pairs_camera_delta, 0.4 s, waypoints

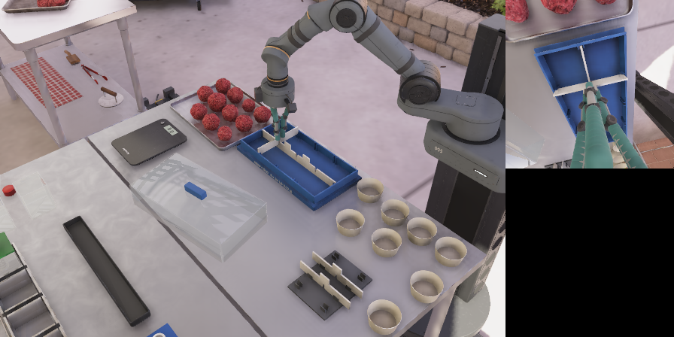R 85 -110 1658, 5 74 67, 37 -64 67, 9. Base. Camera 1092, -5 -75 -66

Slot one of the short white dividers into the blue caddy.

position x=+3 y=+11 z=+12 rotation rx=-1.0 ry=-1.0 rz=+1.2 grip=-2 | base forward=+0 left=+0 turn_left=+0.0
